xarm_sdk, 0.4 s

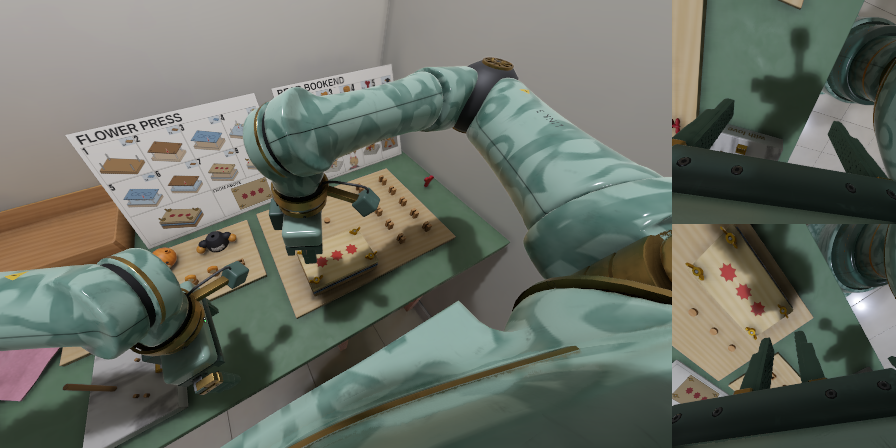R 340 -90 1017, 0 0 -100, -91 41 0, 26. L 287 101 945, 0 -1 -100, -100 -10 0, 110. Base. Camera 138 -35 1352, 54 -28 -79, -46 -89 0
right.set_servo_cartesian([340.4, -89.7, 1017.4, 179.9, 0.2, -114.0])
right.set_gripper_position(199)
left.set_servo_cartesian([286.9, 101.3, 945.0, 179.9, -0.5, -84.3])
left.set_gripper_position(850)
base.move(0.0, 0.0, 0.0)

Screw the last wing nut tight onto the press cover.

finish()
